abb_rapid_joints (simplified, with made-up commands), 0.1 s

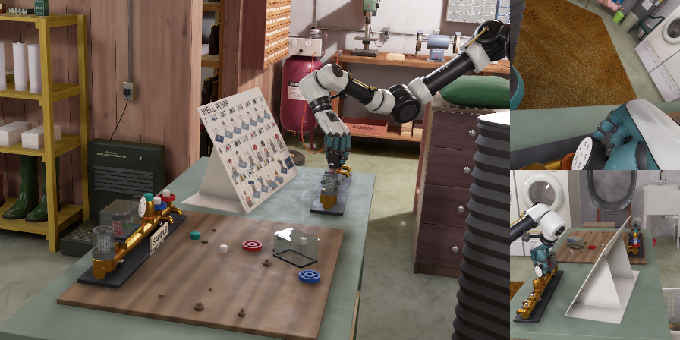R joints 36 33 75 66 -111 -78, 467 -403 991, 0 -1 -100, 11 99 -1, 29, tips 15 16 124, 15 77 126, 7 43 74, -10 40 66, -21 39 60. Torso joints 446. Base. Camera 1891 808 1482, -65 -71 -28, -75 66 4
MoveAbsJ [36.0,33.3,75.0,66.5,-110.8,-77.8], v10, fine, tool0;
g_MoveTo 29.1;
Set_thumb [14.7,16.1,124.2];
Set_index [14.6,76.9,125.6];
Set_middle [6.5,43.3,74.1];
Set_ring [-9.9,40.2,65.9];
Set_little [-21.5,38.9,59.7];
Set_torso [445.7];
Set_base [0.0,0.0,0.0];

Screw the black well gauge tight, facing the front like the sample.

MoveAbsJ [34.9,34.0,76.5,67.2,-109.1,-75.6], v60, fine, tool0;
g_MoveTo 13.4;
Set_thumb [15.7,27.1,123.2];
Set_index [16.7,64.9,123.5];
Set_middle [6.5,43.3,73.1];
Set_ring [-9.9,40.4,65.7];
Set_little [-21.5,38.9,58.7];
Set_base [0.0,0.1,0.0];
